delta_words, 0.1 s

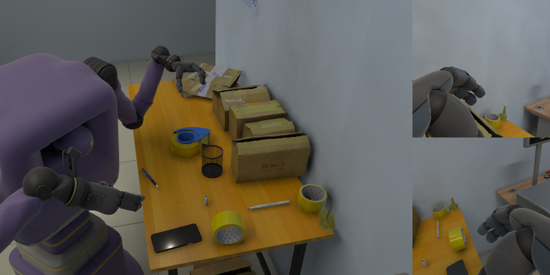R -205 639 675, 25 67 70, 89 12 -43, 71, tips 17 -3 105, 26 84 107, 7 84 107. L -59 620 1223, 21 56 -80, -92 39 3, 71, tips 17 3 105, 26 -84 107, 7 -84 107. Camera 940, 0 57 82, 100 1 0

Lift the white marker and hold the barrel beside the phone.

R right 3 up 4 away 22 tipnear 3 ccw 3 tipright 2 close 20t500513500i500489500m500489500 L right 26 up 5 near 27 tipaway 7 cw 3 tipright 2 close 20t500487500i500511500m500511500
